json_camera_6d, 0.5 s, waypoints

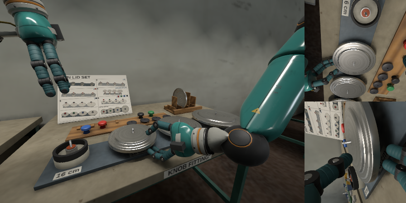R -4 115 360, -75 14 65, 21 98 3, 42, tips 0 -12 147, 12 49 145, -12 46 147. L -229 -41 278, 18 93 32, -52 -19 83, 126, tips 0 75 145, 12 -74 147, -12 -74 147. Base. Head -24 14. Camera 261, 0 -97 -24
{"right": {"position": [-0.004, 0.115, 0.360], "rotation": [0.631, -0.152, 0.761, 0.205, 0.978, 0.025], "gripper": 0.042, "thumb": [0.000, -0.012, 0.147], "index": [0.012, 0.049, 0.145], "middle": [-0.012, 0.046, 0.147]}, "left": {"position": [-0.229, -0.041, 0.278], "rotation": [-0.835, 0.318, -0.450, -0.520, -0.189, 0.833], "gripper": 0.126, "thumb": [0.000, 0.075, 0.145], "index": [0.012, -0.074, 0.147], "middle": [-0.012, -0.074, 0.147]}, "base": [0.000, 0.000, 0.000], "head": [-0.415, 0.241]}

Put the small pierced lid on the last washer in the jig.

{"right": {"position": [0.002, 0.047, 0.349], "rotation": [0.821, -0.112, 0.559, 0.381, 0.837, -0.392], "gripper": 0.038, "thumb": [0.000, -0.009, 0.146], "index": [0.012, 0.047, 0.146], "middle": [-0.012, 0.045, 0.147]}, "left": {"position": [-0.229, -0.042, 0.278], "rotation": [-0.835, 0.318, -0.449, -0.521, -0.190, 0.832], "gripper": 0.126, "thumb": [0.000, 0.075, 0.146], "index": [0.012, -0.074, 0.147], "middle": [-0.012, -0.074, 0.146]}, "base": [0.000, 0.000, 0.000], "head": [-0.414, 0.241]}
